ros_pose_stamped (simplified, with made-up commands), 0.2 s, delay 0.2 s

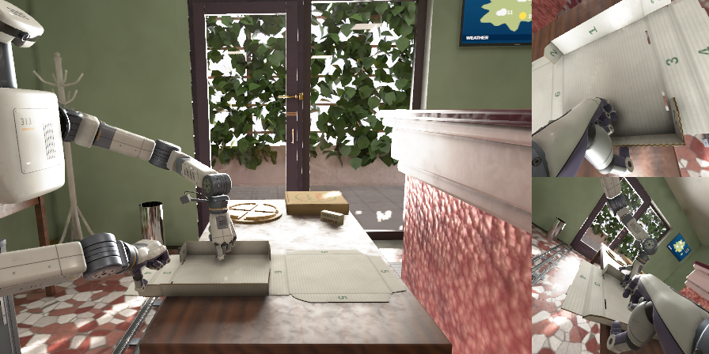R 426 -92 888, 13 45 -88, 23 85 47, 29, tips 16 16 107, 16 77 108, 6 44 74, -9 40 66, -21 39 60. L 538 176 835, -20 44 -88, -38 79 48, 29, tips 16 -17 107, 16 -77 108, 6 -44 74, -10 -40 66, -21 -39 60. Base. Camera 718 -921 1282, -1 98 -18, 100 1 -1
right_pose: {position: {x: 0.4258, y: -0.0919, z: 0.8878}, orientation: {x: 0.128, y: 0.962, z: 0.238, w: 0.039}}
right_gripper: {position: 0.0290}
right_thumb: {thumb_x: 0.0163, thumb_y: 0.0163, thumb_z: 0.1068}
right_index: {index_x: 0.0161, index_y: 0.0771, index_z: 0.1076}
right_middle: {middle_x: 0.0060, middle_y: 0.0436, middle_z: 0.0741}
right_ring: {ring_x: -0.0094, ring_y: 0.0398, ring_z: 0.0659}
right_little: {little_x: -0.0212, little_y: 0.0394, little_z: 0.0596}
left_pose: {position: {x: 0.5379, y: 0.1758, z: 0.8354}, orientation: {x: 0.213, y: -0.945, z: -0.243, w: 0.050}}
left_gripper: {position: 0.0285}
left_thumb: {thumb_x: 0.0159, thumb_y: -0.0166, thumb_z: 0.1066}
left_index: {index_x: 0.0160, index_y: -0.0765, index_z: 0.1081}
left_middle: {middle_x: 0.0061, middle_y: -0.0437, middle_z: 0.0742}
left_ring: {ring_x: -0.0096, ring_y: -0.0401, ring_z: 0.0662}
left_little: {little_x: -0.0215, little_y: -0.0392, little_z: 0.0599}
base: {forward: 0.0000, left: 0.0000, turn_left: 0.000}

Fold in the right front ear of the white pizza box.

right_pose: {position: {x: 0.4167, y: -0.0746, z: 0.8510}, orientation: {x: 0.125, y: 0.962, z: 0.240, w: 0.030}}
right_thumb: {thumb_x: 0.0159, thumb_y: 0.0168, thumb_z: 0.1063}
right_index: {index_x: 0.0163, index_y: 0.0767, index_z: 0.1080}
right_middle: {middle_x: 0.0060, middle_y: 0.0436, middle_z: 0.0740}
right_little: {little_x: -0.0211, little_y: 0.0395, little_z: 0.0597}
left_pose: {position: {x: 0.5370, y: 0.1754, z: 0.8236}, orientation: {x: 0.210, y: -0.940, z: -0.263, w: 0.059}}
left_gripper: {position: 0.0364}
left_thumb: {thumb_x: 0.0162, thumb_y: -0.0150, thumb_z: 0.1055}
left_index: {index_x: 0.0140, index_y: -0.0938, index_z: 0.1099}
left_middle: {middle_x: 0.0061, middle_y: -0.0437, middle_z: 0.0746}
left_ring: {ring_x: -0.0097, ring_y: -0.0401, ring_z: 0.0653}
left_little: {little_x: -0.0213, little_y: -0.0390, little_z: 0.0594}
